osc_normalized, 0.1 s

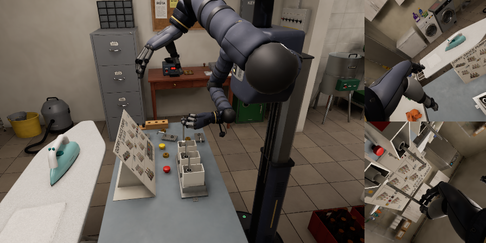R 335 -127 262, 81 -59 -4, 59 81 -1, 3, tips 15 36 124, 24 55 125, 6 54 125, -9 40 59, -20 38 56. L 441 218 611, 0 0 -100, -100 0 0, 96, tips 15 12 123, 21 -106 124, 4 -106 125, -13 -107 122, -28 -104 102. Base. Camera 450 927 807, -9 -88 -46, -99 11 -2

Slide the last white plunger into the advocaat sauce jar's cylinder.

[0.002, -0.002, -0.017, 0.000, 0.000, 0.000, 1.00, 0.000, 0.000, 0.000, 0.000, 0.000, 0.000, 0.000, 0.000, 0.000, 0.000, 0.000, 0.000, 0.000, 0.000, 0.000, 0.000, 0.000, 0.000, 0.000, 0.000, 0.000, -1.00, 0.000, 0.000, 0.000, 0.000, 0.000, 0.000, 0.000, 0.000, 0.000, 0.000, 0.000, 0.000, 0.000, 0.000, 0.000, 0.000, 0.000, 0.000]
